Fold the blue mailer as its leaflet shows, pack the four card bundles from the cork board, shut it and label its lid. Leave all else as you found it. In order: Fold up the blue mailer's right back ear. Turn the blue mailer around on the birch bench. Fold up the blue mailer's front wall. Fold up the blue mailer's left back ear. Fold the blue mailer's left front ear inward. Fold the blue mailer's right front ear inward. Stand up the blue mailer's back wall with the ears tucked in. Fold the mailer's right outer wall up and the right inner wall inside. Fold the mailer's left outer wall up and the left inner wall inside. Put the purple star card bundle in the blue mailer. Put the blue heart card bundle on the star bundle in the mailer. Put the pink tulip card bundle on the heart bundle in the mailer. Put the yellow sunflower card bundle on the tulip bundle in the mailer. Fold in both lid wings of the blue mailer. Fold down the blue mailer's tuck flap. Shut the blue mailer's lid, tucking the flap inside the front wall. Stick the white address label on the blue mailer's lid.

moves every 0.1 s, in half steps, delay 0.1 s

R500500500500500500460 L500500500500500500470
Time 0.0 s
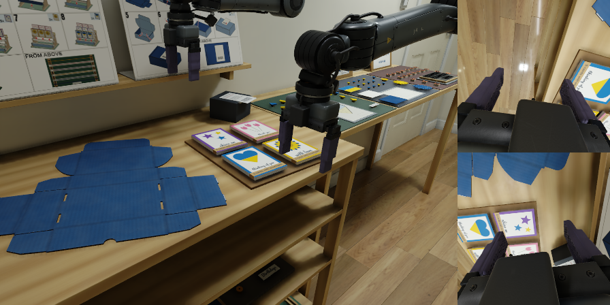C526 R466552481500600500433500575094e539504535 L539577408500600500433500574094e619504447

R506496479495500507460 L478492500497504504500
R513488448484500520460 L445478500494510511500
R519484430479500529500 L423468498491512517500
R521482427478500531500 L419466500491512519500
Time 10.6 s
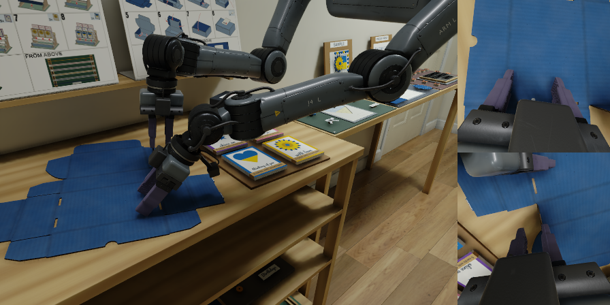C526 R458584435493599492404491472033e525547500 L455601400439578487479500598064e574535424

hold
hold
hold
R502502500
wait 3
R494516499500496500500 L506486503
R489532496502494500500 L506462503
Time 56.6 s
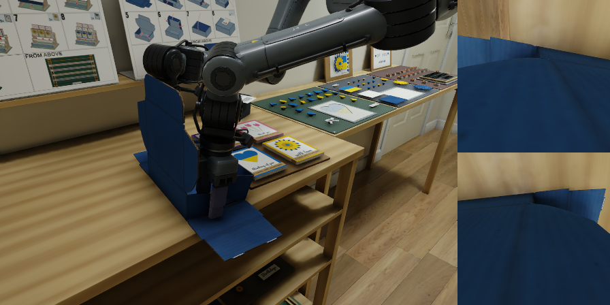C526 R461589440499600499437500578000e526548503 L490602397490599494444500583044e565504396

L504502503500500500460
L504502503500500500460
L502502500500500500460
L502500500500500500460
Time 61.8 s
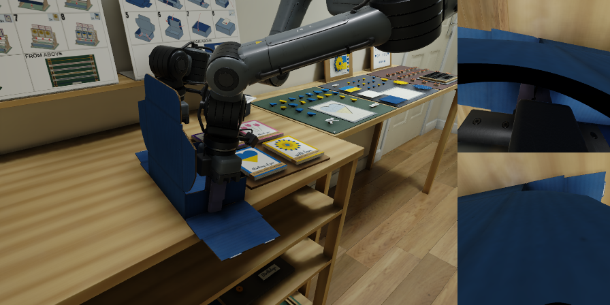C526 R464591444500600500445500584000e528550505 L492602399490599494446500584006e566505394

R515504484 L500512500
R512490488
R502476502500500502540
R473482536499500508540
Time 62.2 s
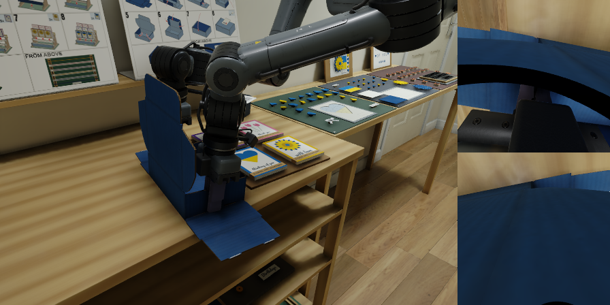C526 R466590441500600501445500584000e529550505 L492602399490599494446500584006e566505395

R451502570498500514540
R442514585497500518540
R442514585499500518540
R442514585499500518539
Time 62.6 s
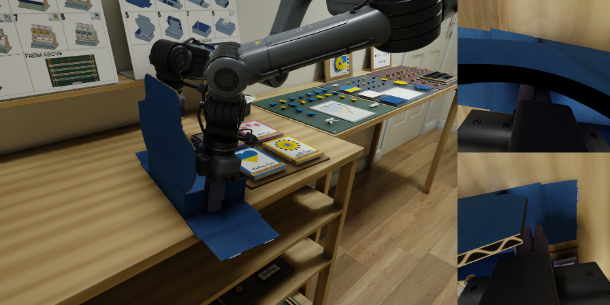C526 R458589454491600499446496584013e529552513 L492602399490599494446500584006e566505394

R440514585499502518500
R442516585499502518500
R447520578499500518500
R467538549498500512500
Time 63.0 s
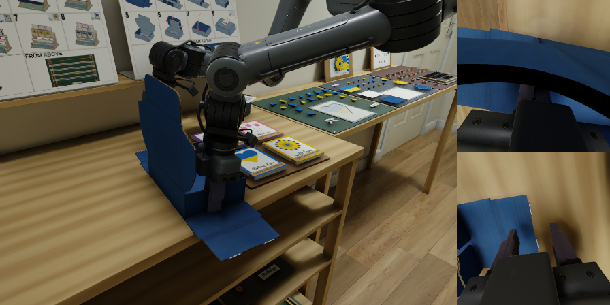C526 R445592473477597498447489584052e529555526 L492602399490599494446500584006e566505394

R489550518499500506500
R500540502
R502524500
R500512500
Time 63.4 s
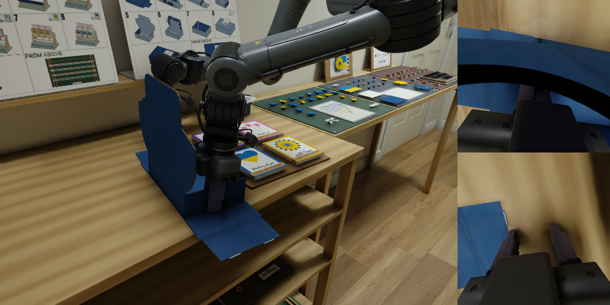C526 R440601480472596498448487584052e529555534 L492602399490599493446500584006e566505394

hold
hold
R520486479
R539466454
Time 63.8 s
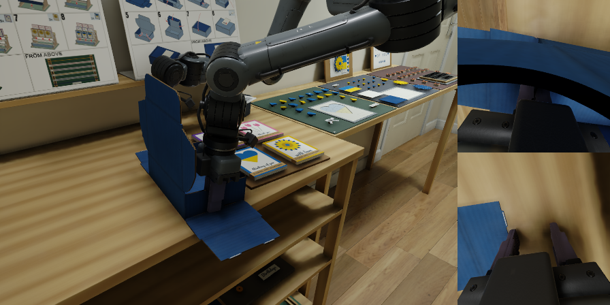C526 R440602480472596497448487584052e529555533 L492602399490599493446500584006e566505394

R550466434
R555480422
R556488417
R555488418
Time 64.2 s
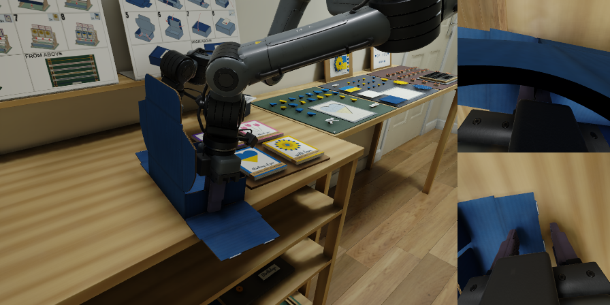C526 R450596466471596498448486584052e529555531 L492602399490599493446500584006e566505395

R545494433
R534498449
R519500473
R503500496
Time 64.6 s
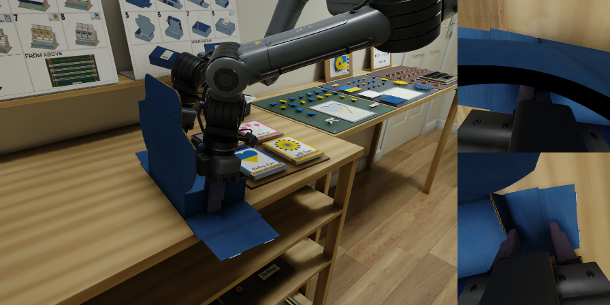C526 R460594451471596498448486584052e526554527 L492602399490599493446500584006e566505394

R478502535
R458504566
R449506578
R447506578
